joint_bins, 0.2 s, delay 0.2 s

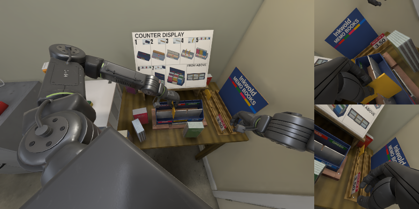R joints 108 45 -118 128 52 -57 78, 463 -98 178, 0 0 -100, 94 34 0, 13, tips 12 27 104, 20 51 105, 5 52 105, -8 33 55, -18 33 50. L joints 92 68 -118 123 54 -26 30, 455 180 107, 9 -10 -99, -72 69 -13, 0, tips 12 -35 104, 20 -43 106, 6 -45 105, -8 -34 51, -17 -32 45. Torso joints 765. Base. Head 36 53. Camera 114 44 596, 49 35 -80, 59 -81 0

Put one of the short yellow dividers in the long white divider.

128 128 128 128 128 128 128 40 128 128 128 128 128 128 128 128 128 128 128 128 128 128 128 124 127 129 125 124 131 130 0 128 128 128 128 128 128 128 128 128 128 128 128 128 128 128 128 128 128 128 128 128
